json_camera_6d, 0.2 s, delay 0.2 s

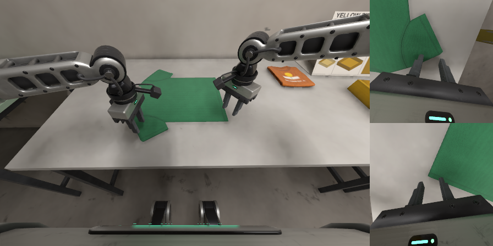R 172 -55 468, 1 62 78, -60 -62 50, 38. L -161 5 428, 0 62 78, -15 77 -62, 39. Base. Head 0 52. Camera 401, 0 -62 -78
{"right": {"position": [0.172, -0.055, 0.468], "rotation": [-0.797, 0.475, -0.372, -0.604, -0.619, 0.502], "gripper": 0.038}, "left": {"position": [-0.161, 0.005, 0.428], "rotation": [0.988, 0.120, -0.094, -0.153, 0.773, -0.616], "gripper": 0.039}, "base": [0.000, 0.000, 0.000], "head": [0.001, 0.899]}

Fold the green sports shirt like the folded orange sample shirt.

{"right": {"position": [0.156, -0.040, 0.511], "rotation": [-0.711, 0.550, -0.438, -0.703, -0.555, 0.444], "gripper": 0.036}, "left": {"position": [-0.148, 0.027, 0.459], "rotation": [0.986, 0.130, -0.101, -0.165, 0.772, -0.613], "gripper": 0.039}, "base": [0.000, 0.000, 0.000], "head": [0.003, 0.898]}
